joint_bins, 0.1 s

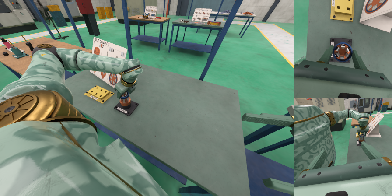R joints 44 21 -14 121 -98 110 -74, 333 -58 308, -42 89 -19, 90 44 6, 110. L joints 103 81 -104 132 -159 132 98, 339 431 119, -5 44 -90, 99 11 0, 58. Torso joints 308. Camera 136 55 505, 50 48 -72, 69 -73 0

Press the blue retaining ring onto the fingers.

128 128 128 128 128 128 128 255 125 127 128 127 128 124 131 111 128
